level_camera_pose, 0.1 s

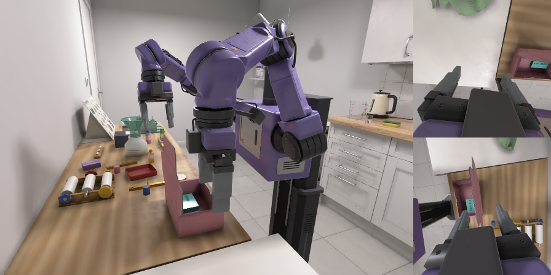R -140 150 641, 13 94 -31, -92 0 -39, 62. L 13 208 370, 0 100 0, -24 0 97, 94. Base. Camera 447, 0 28 96, 100 -1 0
R465537410513594469408500461062 L503552343500600500476500597094 B500500500

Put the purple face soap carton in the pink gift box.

B553501512
